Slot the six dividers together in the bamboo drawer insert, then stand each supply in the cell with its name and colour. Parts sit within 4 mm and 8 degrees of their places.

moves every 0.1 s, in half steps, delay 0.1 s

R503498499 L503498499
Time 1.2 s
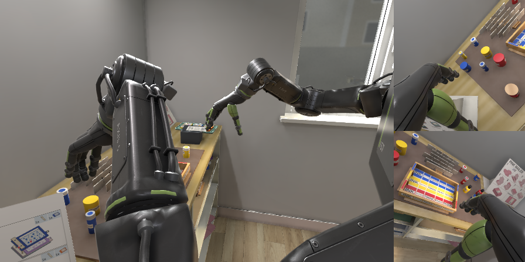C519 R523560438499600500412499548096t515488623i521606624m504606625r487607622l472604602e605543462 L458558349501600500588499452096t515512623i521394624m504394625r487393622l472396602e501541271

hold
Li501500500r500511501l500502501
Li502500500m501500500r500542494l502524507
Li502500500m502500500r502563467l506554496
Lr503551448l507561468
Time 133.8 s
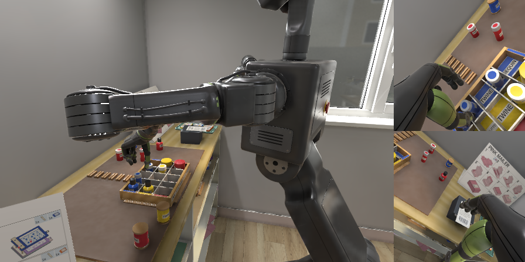C519 R534559532500600500402500522096t515488623i521606624m504606625r487607622l472604602e632527532 L445596435501600500589499454053t515487625i524419626m506419625r490460566l478461560e454526351

L450500429498464499500
L451500427499462502500
L451500427499462502500
L448500428500462500500
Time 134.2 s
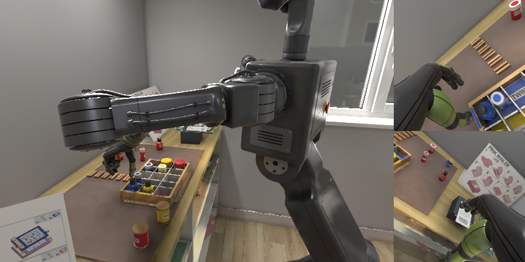C519 R534559532500600500402500522096t515488623i521606624m504606625r487607622l472604602e632527532 L434596420501600500598499480053t515487625i524419626m506419625r490460566l478461560e457526341

L448500428500462500500
L450500429499462502500
L451498427499462502500e513490475
L451498427500462500500
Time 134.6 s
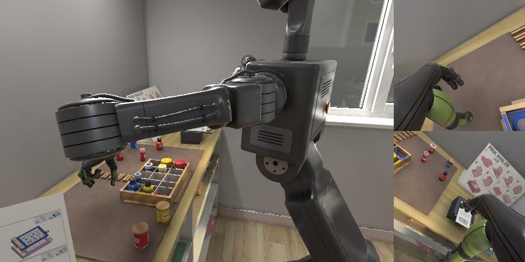C519 R534559532500600500402500522096t515488623i521606624m504606625r487607622l472604602e632527532 L423596404501600500600499509053t515487625i524419626m506419625r490460566l478461560e461525334

L450498429500464500500
L450500429500464500500
L450500429500462500500
L451500427498462499500
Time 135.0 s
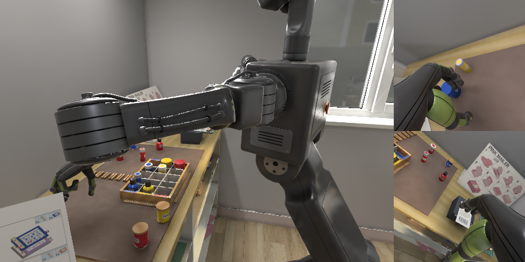C519 R534559532500600500402500522096t515488623i521606624m504606625r487607622l472604602e632527532 L411597389502600501593498536053t515487625i524419626m506419625r490460566l478461560e463525330

L450500429499462502500
L456504435499466502500
L464512444500472500500
L476522465500482500500
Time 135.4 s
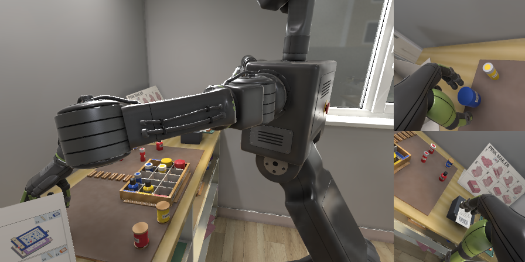C519 R534559532500600500402500522096t515488623i521606624m504606625r487607622l472604602e632527532 L402598375501600501581498558053t515487625i524419626m506419625r490460566l478461560e464526329

L489526484499492502500
L499516496
hold
L504498501500500500500
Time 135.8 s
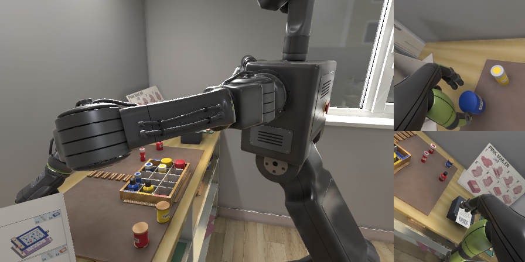C519 R534559532500600500402500522096t515488623i521606624m504606625r487607622l472604602e632527532 L400602373501600500579499561053t515487625i524419626m506419625r490460566l478461560e463527330

hold
hold
L502504501
L506512502e492498510
L506522502
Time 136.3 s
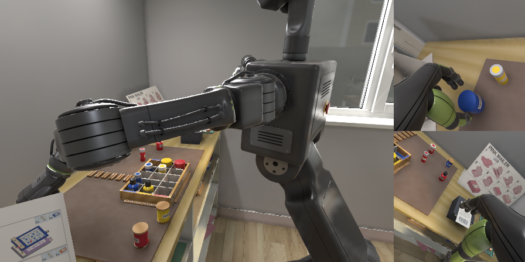C519 R534559532500600500402500522096t515488623i521606624m504606625r487607622l472604602e632527532 L400604373501600500579499561053t515487625i524419626m506419625r490460566l478461560e463527331

L502524501500498500500t500495500i500505500m500505500
L503520499
L503510499500500500500t500495500i500505500m500505500
L503504499t500496500i500505500m500505500
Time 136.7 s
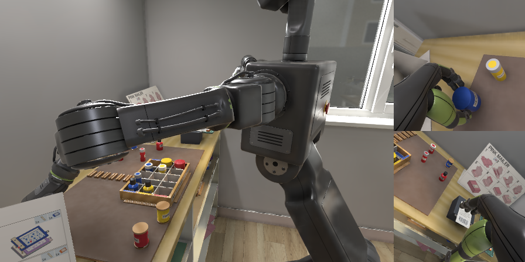C519 R534559532500600500402500522096t515488623i521606624m504606625r487607622l472604602e632527532 L400608373501600500578499562045t515483625i524424626m506423625r490460566l478461560e462528332

L501502498t500496500i500506500m500505500
Lt500501500i500503500m500501500
L502500501t500495499m500501499l501500499
Lt501489498i499503499m500503499r500500497l501499498
Lt501485497i499506498m500505498l501500497
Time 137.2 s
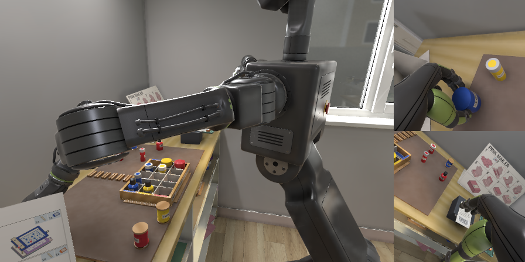C519 R534559532500600500402500522096t515488623i521606624m504606625r487607622l472604602e632527532 L400608373501600500579499562040t515482624i524427626m506426625r490460566l479461559e462528333

L503496499t501487498m500506499r500500497l501500497
L503484499t501487498i499507499m500507499r500500497l501500497
L504464501500502500500r500500497
L509442516500508500500r500500497l500500498
